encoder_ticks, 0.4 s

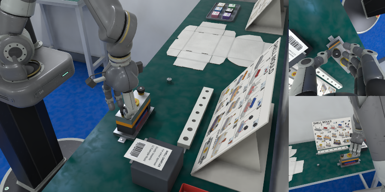R joints -54 23 -63 119 8 68 173, 482 10 118, -7 5 -100, -81 58 8, 34, tips 0 -29 176, 30 26 178, 0 27 179, -30 27 178. Torso joints 667. Camera 870 -525 670, -40 68 -61, 88 47 -5
1431,2310,1326,3404,2144,2819,4013,34,0,-29,176,30,26,178,0,27,179,-30,27,178,667

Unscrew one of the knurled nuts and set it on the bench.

1325,2458,1136,3414,2291,2921,4010,22,0,-23,176,30,21,178,0,21,179,-30,22,178,667
